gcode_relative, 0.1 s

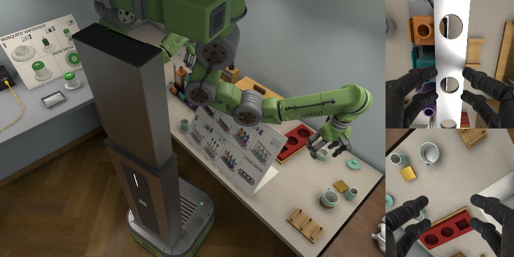R 227 -579 236, 0 0 -100, -65 76 0, 56, tips 18 -36 146, 18 36 147, -18 36 147, -18 -36 146. L 456 132 185, 2 0 -100, 97 -25 2, 31, tips 18 23 146, 18 -24 146, -18 -24 146, -18 23 146. Base. Camera -529 -537 1039, 54 38 -75, 57 -82 -1

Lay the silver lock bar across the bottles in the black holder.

T1 G91 G1 X0.0 Y0.0 Z0.0 A0.0 B0.0 C0.0 S56.9
T2 G91 G1 X-7.5 Y1.0 Z-5.0 A0.0 B0.0 C0.0 S16.4
